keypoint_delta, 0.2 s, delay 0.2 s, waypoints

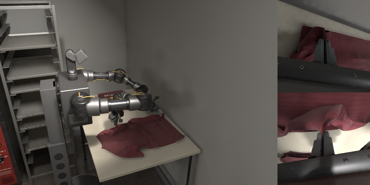R -175 971 1499, -12 93 35, -77 14 -62, 3. L 197 1026 1716, 61 79 3, 35 -24 -91, 3. Base. Camera 1079, 0 43 90, 100 -1 0

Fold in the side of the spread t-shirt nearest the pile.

R519563470494495510489497502 L507519488500501499497502507 B500500500
